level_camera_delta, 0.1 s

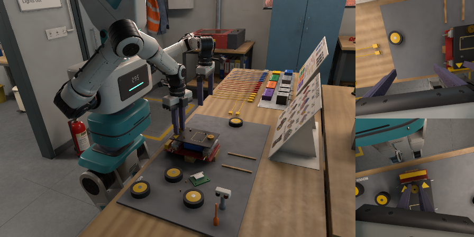R -22 543 950, 0 100 1, 72 0 69, 25. L 113 482 1147, 0 100 0, -44 0 -90, 128. Base. Camera 658, -2 46 89, 100 5 0

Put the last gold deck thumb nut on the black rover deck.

R501501500499553500475 L501500500500500500500 B500500500
